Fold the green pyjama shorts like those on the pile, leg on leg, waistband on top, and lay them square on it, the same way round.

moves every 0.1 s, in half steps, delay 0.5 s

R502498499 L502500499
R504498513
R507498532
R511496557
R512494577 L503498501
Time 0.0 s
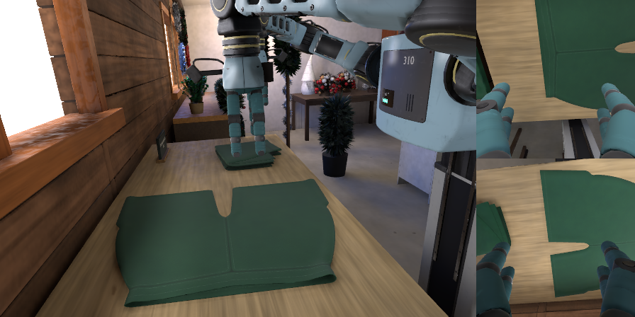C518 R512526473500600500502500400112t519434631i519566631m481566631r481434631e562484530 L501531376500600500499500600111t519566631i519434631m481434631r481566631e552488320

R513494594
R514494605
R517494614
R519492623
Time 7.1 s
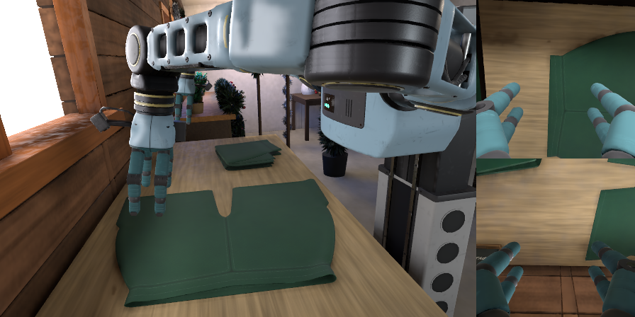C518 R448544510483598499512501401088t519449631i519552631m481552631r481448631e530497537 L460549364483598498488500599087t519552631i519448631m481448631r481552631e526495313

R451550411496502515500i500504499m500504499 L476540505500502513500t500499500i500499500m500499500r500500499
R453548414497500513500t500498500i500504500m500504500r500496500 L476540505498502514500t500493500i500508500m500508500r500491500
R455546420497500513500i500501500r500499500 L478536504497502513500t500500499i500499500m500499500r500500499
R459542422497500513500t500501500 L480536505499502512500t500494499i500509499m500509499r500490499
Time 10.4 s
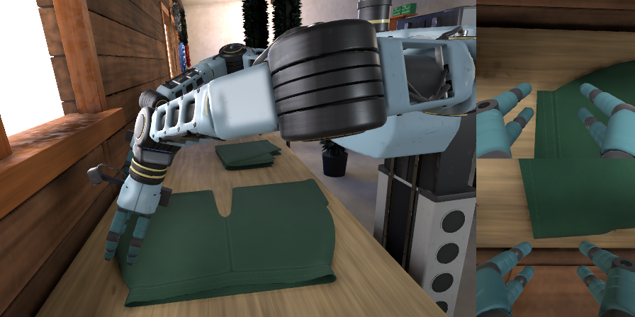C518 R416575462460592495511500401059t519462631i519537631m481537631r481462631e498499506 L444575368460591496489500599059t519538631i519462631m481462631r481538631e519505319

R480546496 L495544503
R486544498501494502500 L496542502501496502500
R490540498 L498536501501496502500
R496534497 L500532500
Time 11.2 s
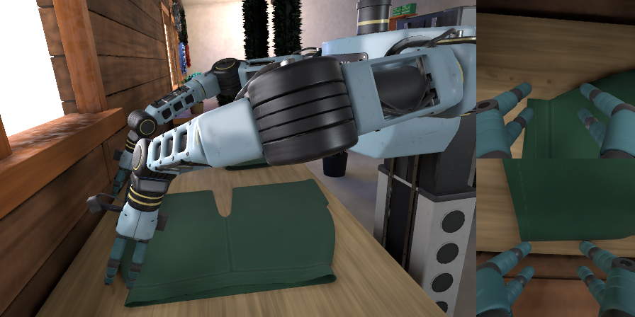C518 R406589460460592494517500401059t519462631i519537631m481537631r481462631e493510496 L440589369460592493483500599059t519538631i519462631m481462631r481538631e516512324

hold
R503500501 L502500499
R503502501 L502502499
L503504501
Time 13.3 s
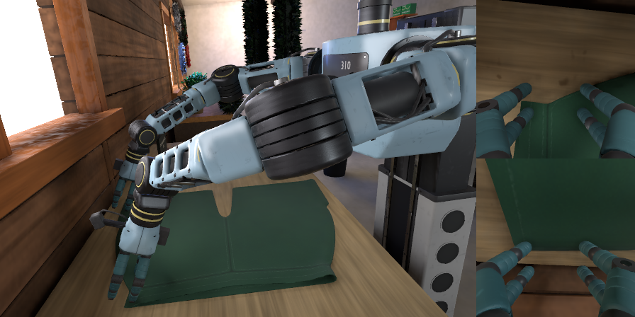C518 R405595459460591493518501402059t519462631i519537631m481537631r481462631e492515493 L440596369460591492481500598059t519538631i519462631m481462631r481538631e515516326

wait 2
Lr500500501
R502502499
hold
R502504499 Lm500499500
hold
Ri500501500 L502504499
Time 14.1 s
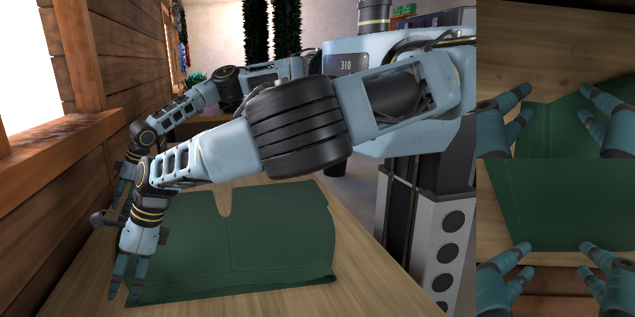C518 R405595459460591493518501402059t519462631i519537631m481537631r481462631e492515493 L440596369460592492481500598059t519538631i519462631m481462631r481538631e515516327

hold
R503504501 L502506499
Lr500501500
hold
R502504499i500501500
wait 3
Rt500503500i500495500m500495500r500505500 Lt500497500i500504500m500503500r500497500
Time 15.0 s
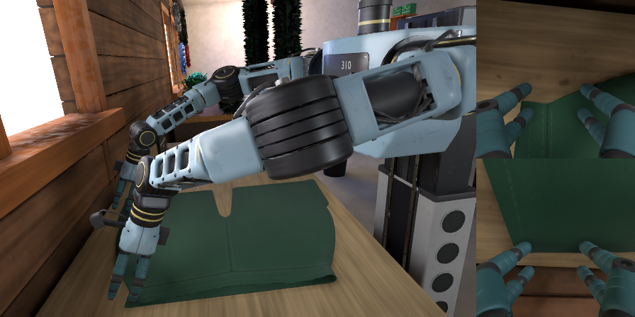C518 R405596459460591493518501402059t518462631i519538631m481537631r481462631e492516492 L440596369460591492481500598059t519538631i519462631m481462631r481538631e515516327

Rt500509499i500487498m500487498r500513498 Lt500492500i500511499m500511499r500489499
R502506499t500515498i500478496m500479496r500521496 Lt500497500i500505500m500505500r500495500
Rt500513498m500482496 Lt500500501i500499500m500501500r500498500
R502504499t500510499i500485498m500489498r500511498 L503506501t500500501i500498500m500501500r500496500
R502502499i500491499m500496500r500504500 L501506502t500499500i500499500r500495500
R503502496t500502501i500495500m500501501r500500501 L500506504t500496500i500503501m500503501
R503502496t500497501i500500501m500507502r500494502 L501506506
R502504495500498500500t500495502i500504502m500510503r500491503 L500506509t500495500i500505500m500505500r500495500
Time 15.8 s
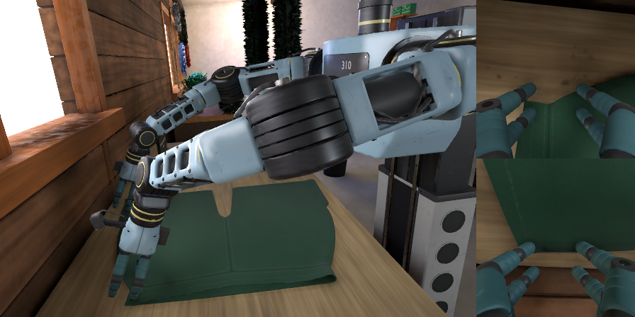C518 R405596459460591493518501402045t518469630i519530630m481527630r481473630e492516492 L440596369460591492481500598047t519533631i519469630m481467631r481536631e515516327

R501504493t500494501i500506501m500510502r500490502 L500506509m500505500r500495500
R503504492t500497501i500503501m500504501r500496501 L500506509t500495500i500505500r500495500
R503506492i500502501 L500506509m500500501r500495500
R503506492t500503500i500496500m500494499r500506499 Lt500495500i500505500m500499500r500495500
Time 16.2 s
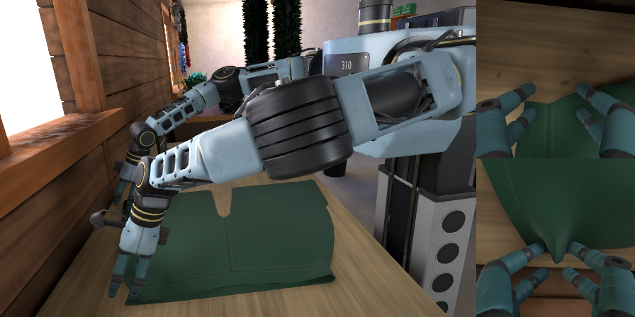C518 R406596459460591493518500402028t518478629i519522629m481517628r481483628e492516492 L440596370460591492481500598049t519533631i519467631m481466631r481536631e515516327

R502504490t500512497i500483495m500481494r500518494 L500506509t500497500r500495500
R502506490t500520493i500472489m500471488r500529488 Lt500496500i500505500r500495500
R503504492t501521492i500470486m500470486r500530486 L500506509t500497500m500501500r500495500
R503502492t500516494i500476489m500479490r500522490 L500506509t500495500i500505500m500501500r500496500
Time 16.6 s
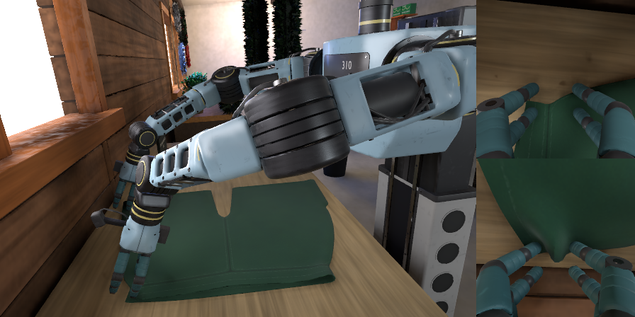C518 R406596458460591493519500402035t518474630i519525630m481526631r481474631e492516492 L439596371460591492481500598039t519528631i519472631m481468631r481532631e514516328

R504500494t500510498i500485494m500486495r500514495 L500506509m500501500r500496500
R503502492t500512496i500482491m500483492r500516492 Lt500495500i500505500m500501500r500491500
R503504492i500482491 L501506506t500494498i500509497m500511499r500492498
R504504491t500514494i500480489m500481489r500519489 L501506506t500495500i500505500m500505500r500497501
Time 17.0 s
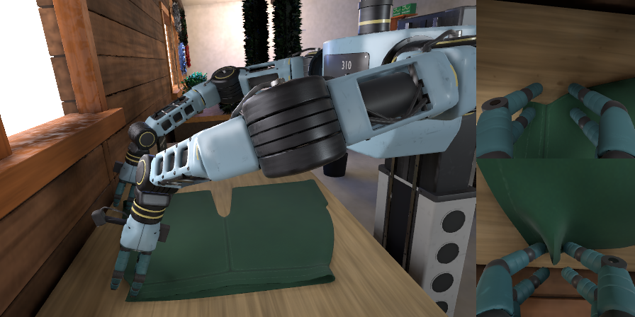C518 R406596456460592493519501402012t518484628i519513627m481510626r481489626e492516491 L439596372460591492481500598029t519523631i519477631m481465631r481527631e514517329

R504504491i500479489m500480489r500520489 L499506507t500496500i500504500m500512500r500496500
R504504489t500515494 L499506507t500497501i500502501m500505500r500497501
R504506489i500479488m500480488r500520488 L500506509t500496500i500504500r500496500
Rt500516493 L499506507t500495500i500504500m500505500
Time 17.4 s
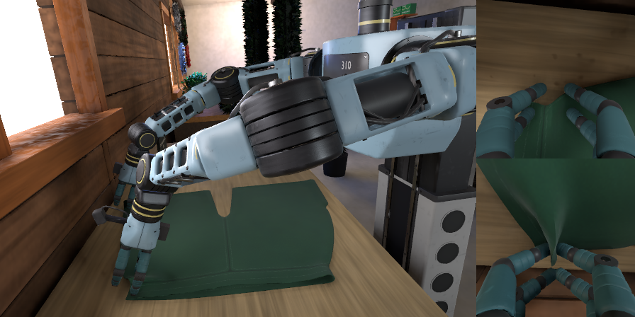C518 R406596455460591493519500402001t518490627i519507626m481505626r481495626e492516491 L439596373460591492481500598019t519518631i519482631m481463631r481522631e513517330

R503506492i500478487m500479487r500521487 L499506507t500495500i500504500r500496500
Lt500495500i500504500r500497501
Lt500495500i500504500m500504500r500497501
Lt500495500i500504500m500504500r500497501
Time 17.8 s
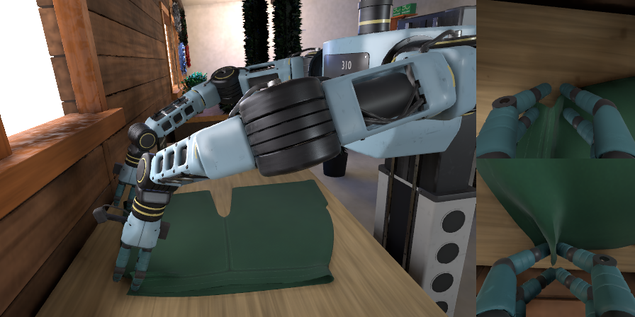C518 R407596454460591493519501402001t518489628i519506627m481505627r481495627e492516490 L439596374460591492481500598008t519512631i519487631m481471631r481518631e513517331

Lt500494500i500505500m500504500r500496500
Lt500495499i500506499m500504500r500495500
R503504496 L501506497i500508499m500504500r500495500
Lm500504500r500495500
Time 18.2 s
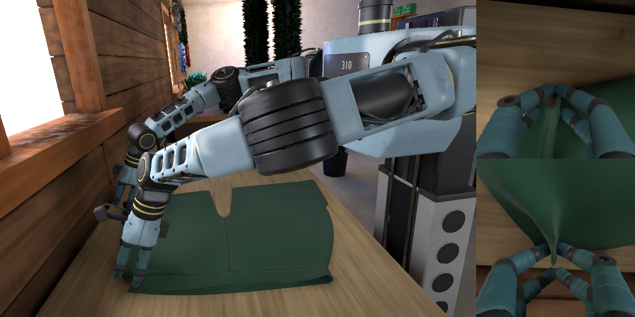C518 R407596454460591493519501402001t518489628i519506627m481505627r481495627e491516490 L439596376461592492481501598000t519506631i519492631m481473631r481514630e512517332

Lm500499500r500495500
Li500508498r500495500
Lr500495500
Lt500491496i500513494m500507499r500493497
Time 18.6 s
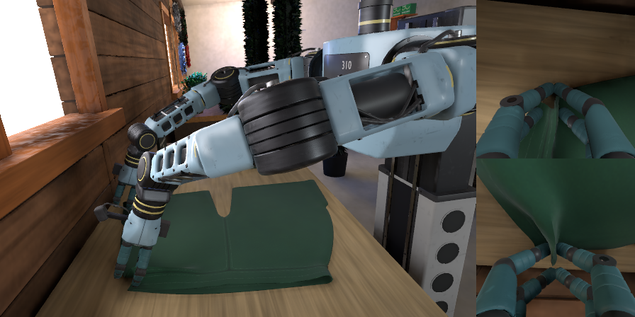C518 R407596454460591493519501402001t518489628i519506627m481505627r481495627e491516489 L439596376460592492481500598000t519504633i519491633m481475631r481511631e512517332

Lt500484492i500523487m500518495r500484491
Lt500477486i500533478m500529488r500475483
Lt500474484i500537474m500530486r500474482
Lt500475484i500537474
Lm500527487
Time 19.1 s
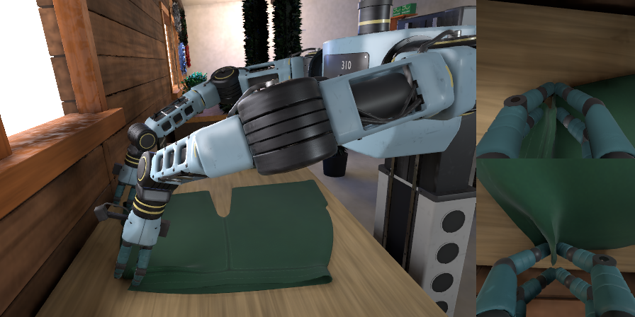C518 R407596454460591493519501402001t518489628i519506627m481505627r481495627e491516490 L439596376460592492481500598000t519505633i519493634m481475631r481506631e512517332

R504502498 L502502499
R505492497 L502496499501500502500
R508478498499500503500 L504488500
R511464499 L506480499500500504500
R514452502t500516492 L509472500
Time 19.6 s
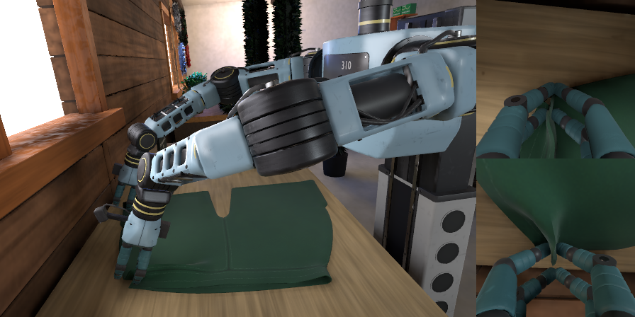C518 R407596453460591493519501402001t518490628i519506627m481505627r481495627e491516490 L439596376461592492481500598000t519503632i519494633m481483629r481501628e512517331

R516444501499500503500 L510466502498500505500i500537473
R519438502498500505500 L512464501
R521436501 L512462501500500504500
R523432502498500505500e511454530 L513460500500500504500
R526430503e513458531 L514458502500500504500
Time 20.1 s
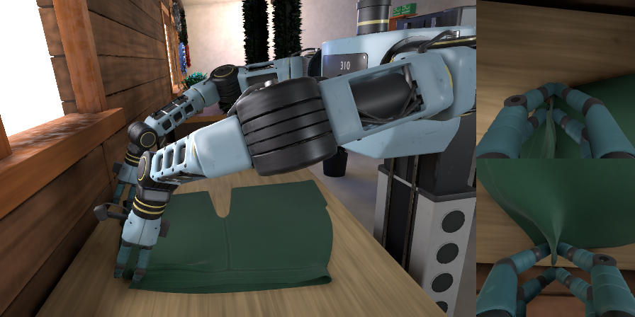C518 R407594453459591493519501402001t518490628i519507627m481505627r481495627e492514492 L439595376460591492481500598000t519503632i519494633m481483629r481501629e513516331

R530426503500500504500e516456532 L518458500498500505500
R535426503500500504500e520460535 L521456501
R538426504498500505500e522458536 L521456503498500505500
R542428504e526462538 L523456502498500505500
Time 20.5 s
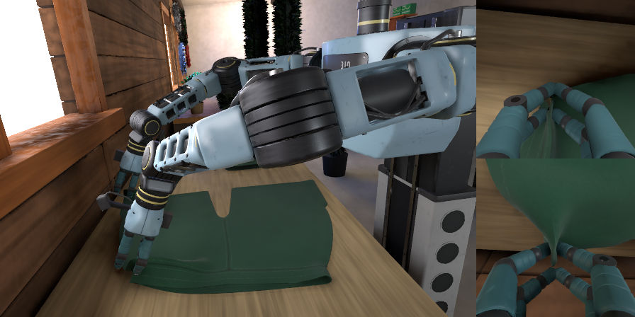C518 R409585453457590492519500402001t518490628i519507627m481505627r481495627e493508497 L440590376458590492481500598000t519503632i519494633m481483629r481501629e513514328

R544430503497500504500 L524458504498500505500
R548432503499500503500 L528460502498500505500
R548434503500500504500 L528460502
R548438503500500504500 L528462502500500504500
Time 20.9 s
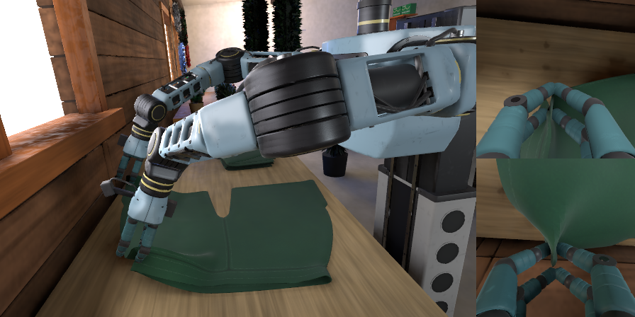C518 R414574454455589492519500402001t518490628i519507627m481505627r481495627e496501503 L442583376455589491481500598000t519503632i519494633m481483629r481501629e515510326

R551444504 L528464502500500504500
R549448504499500503500 L528468502
R548454503499500503500 L528472502497500504500
R546458502499500503500i500477486 L526474503
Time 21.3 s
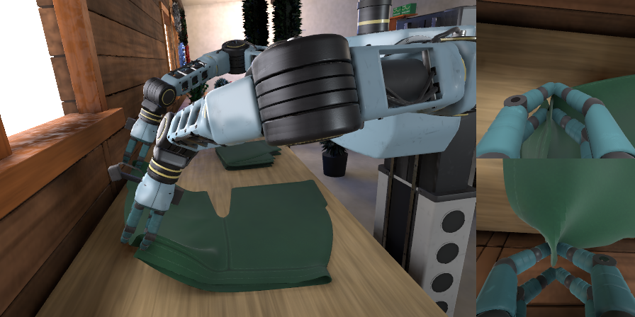C518 R420563454452587491518500402001t518490628i519507628m481505627r481495627e501495510 L446576377452587491481500598000t519503632i519494633m481483629r481501629e516507323

R542462504499500503500 L526476503499500503500
R538468504499500503500 L523480502499500503500
R533474504 L521484501
R523482502
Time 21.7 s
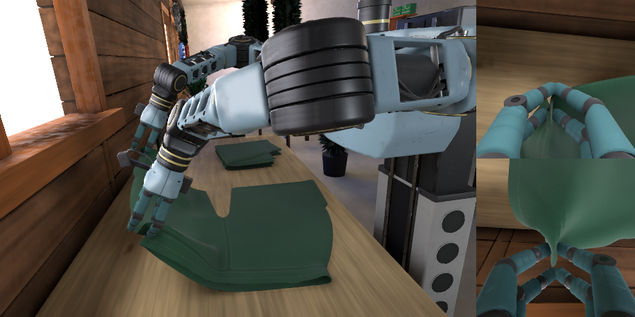C518 R427554455450586490518500402001t518490628i519507628m481505627r481495627e506491516 L450571377450586491481500598000t519503632i519494633m481483629r481501629e518504320

R513490500
hold
hold
hold
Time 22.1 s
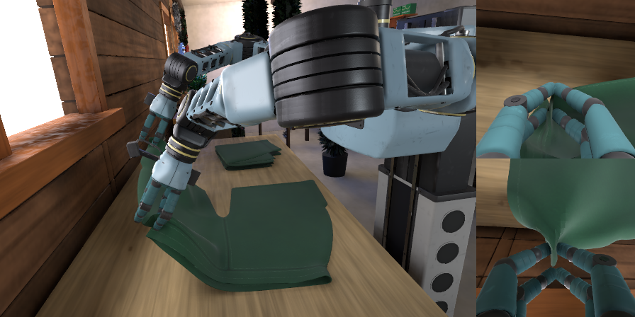C518 R434548455448585490518499402001t518490628i519507628m481505627r481495627e510490521 L453567378448585490481500598000t519503632i519494633m481483629r481501629e520502319

hold
hold
hold
hold
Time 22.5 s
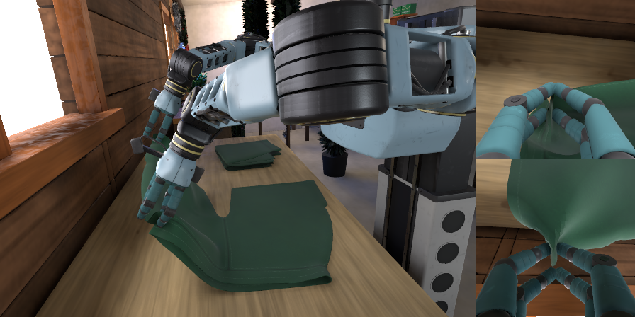C518 R437546456448585490518499402001t518490628i519507628m481505627r481495627e511490522 L455566378448585490481500598000t519503632i519494633m481483629r481501629e520502318

R504498500499498507500e504498503 L504498500498498505500
R507498501497498513500 L509496500497496513500
R512498501495496521500 L512494501496496518500
R514496502495496525500 L514494502496494522500
R514498502493494530500 L514494502493492526500
R514498502492494533500 L515494504492492529500
R516498501491492536500 L517496503490490530500
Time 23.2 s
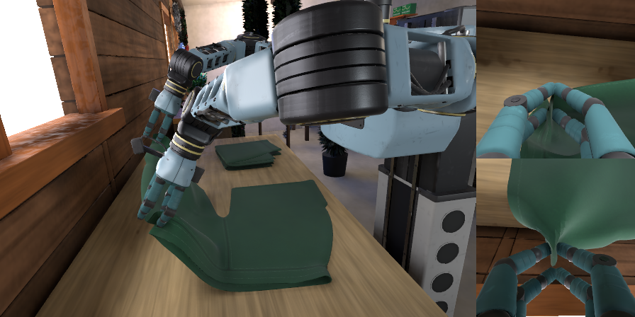C518 R437546456447584489519500402001t518490628i519507628m481505627r481495627e511490522 L455566378447584489481500598000t519503632i519494633m481483629r481501629e520502318

R517498503489492537500 L517496503491490531500
R519498502490492538500 L517496503491490531500e485504523
R519500502490492538500e536534531 L518496504491490531500
R519500502490492538500 L517494503491490531500
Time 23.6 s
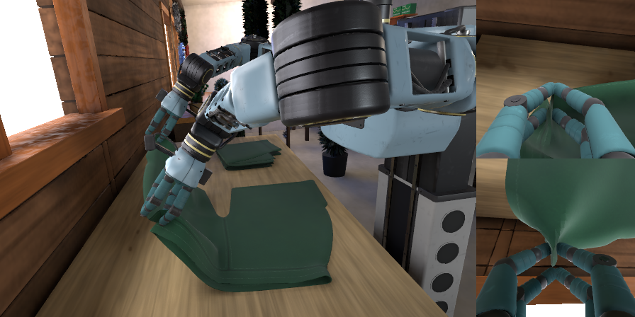C518 R438545456436576486521499402001t518490628i519507628m481505627r481495627e515492526 L456565378438577485477501597000t519503632i519494633m481483629r481501629e520502318

R517500503491492536500 L517494503491492531500
R516500501490492534500 L517496503492492529500
R514500502491494531500 L517498503493492526500e481508534
R513500500494494528500 L514498502494492523500e481496534
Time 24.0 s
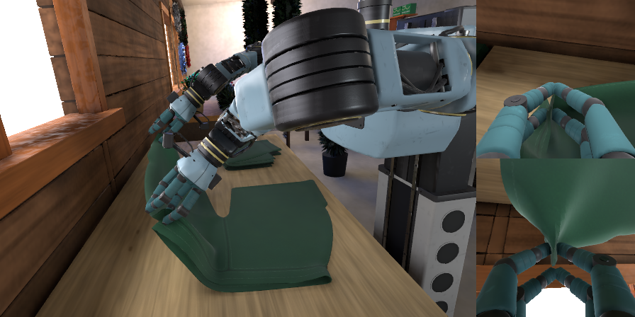C518 R440545456423560479525499403001t518490628i519507628m481505627r481495627e520497532 L459564378427564478472501596000t519503632i519494633m481483629r481501629e518503320

R512500501495494525500 L512498501495494521500e484494530
L507498501496496513500e488494521
hold
hold
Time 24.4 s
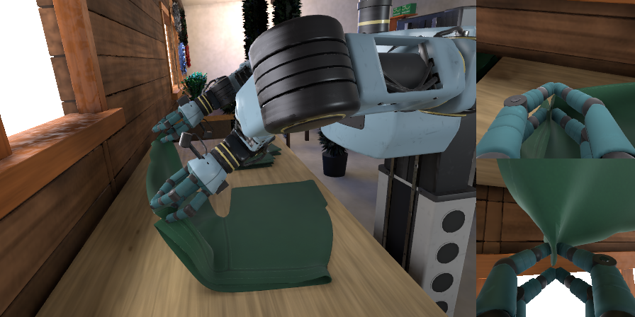C518 R442545457414543473530499404001t518490628i519507628m481505627r481495627e526503536 L461563379418550472468501595000t519503632i519494633m481483629r481501628e516504324

R504498498
hold
hold
hold
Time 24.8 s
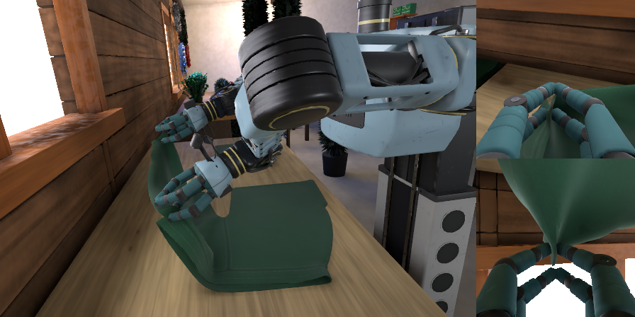C518 R443545457410532470532500405001t518490628i519507628m481505627r481495627e529506538 L462563379415541468465500594000t519503632i519494633m481483629r481501628e513504329

B498502498
B490507491
B480514481
B470522471
L511494495 B461529463
B454534457
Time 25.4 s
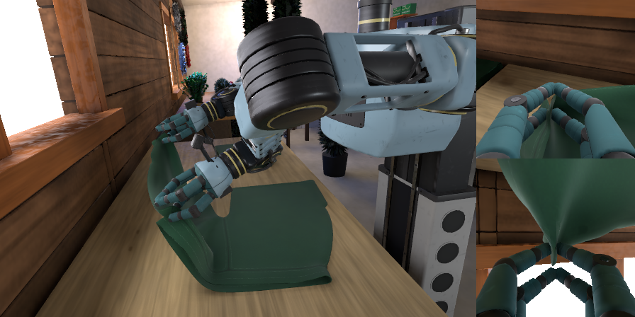C518 R443545457410531469532500405001t518490628i519507628m481505627r481495627e529506538 L462563379415541468465500594000t519503632i519494633m481483629r481501628e513504330

B450538452
B448540450
B447540449
B449538452
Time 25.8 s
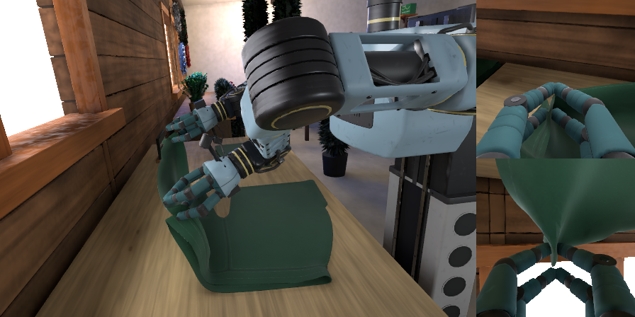C518 R453545460409531474528500404001t518490628i519507628m481505627r481495627e543506536 L468563381413541472469500595000t519503632i519494633m481483629r481501628e516503329

B454535456
B461530462
B469524470
Lr500475482 B478516479
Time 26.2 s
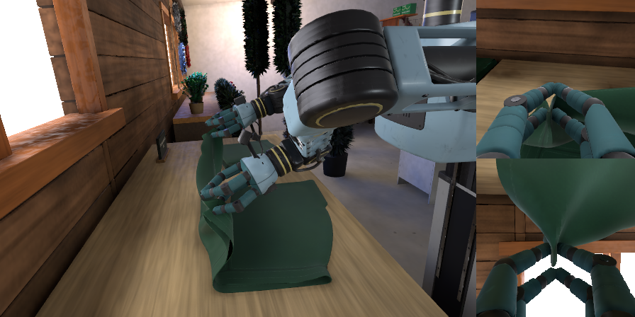C518 R482544464406531486515500401001t518490628i519507628m481505627r481495627e580506528 L486563384410540483482500598000t519503632i519494633m481483629r481501629e527503326

B489508489
hold
hold
hold
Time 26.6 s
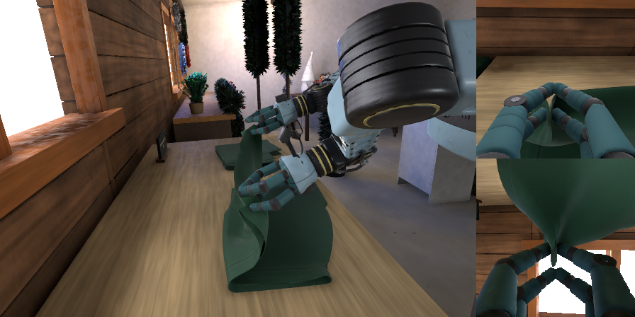C518 R509544464405531498502501400001t518490628i519507628m481505627r481495627e615506515 L503562384409540495495500600000t519503632i519494633m481483629r481501629e536504322

hold
hold
hold
hold
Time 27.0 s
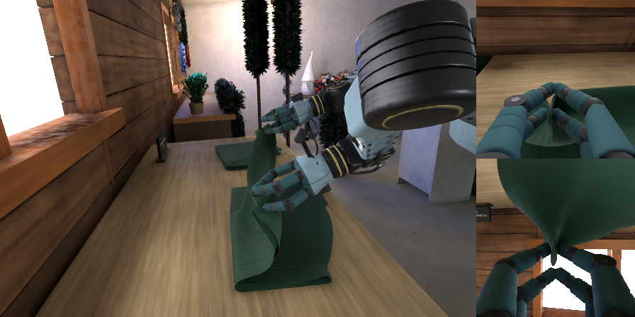C518 R518544463405531502498501400001t518490628i519507628m481505627r481495627e625506510 L508562384409540499499500600000t519503632i519494633m481483629r481501629e539504321

hold
hold
hold
hold
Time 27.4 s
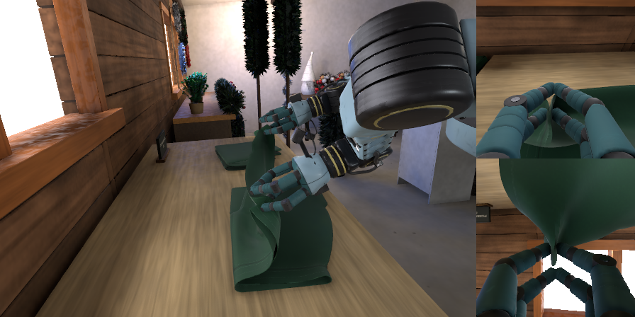C518 R517545464405531502498500400001t518490628i519507628m481505627r481495627e625506510 L508563384409540499499500600000t519503632i519494633m481483629r481501629e538504321

hold
hold
hold
hold
